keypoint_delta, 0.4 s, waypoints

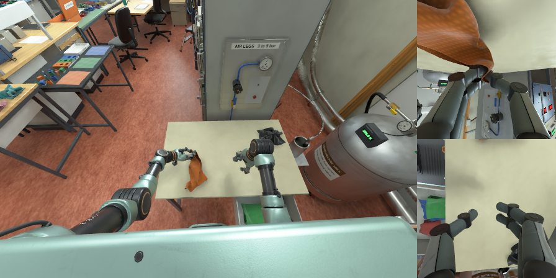R 173 714 331, -16 98 15, -24 -18 95, 32, tips 0 -25 145, 12 25 146, -12 25 146. L -99 811 458, 64 61 47, -61 2 79, 0, tips 0 4 145, 12 -2 147, -12 0 146. Base. Head -3 55. Camera 1666, 0 82 57, 100 0 0

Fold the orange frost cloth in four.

R480528478462488543458480505t500511497i500491498m500491498 L500500500501499500501500500t500477486i500520489m500519489 B500500500 E499500
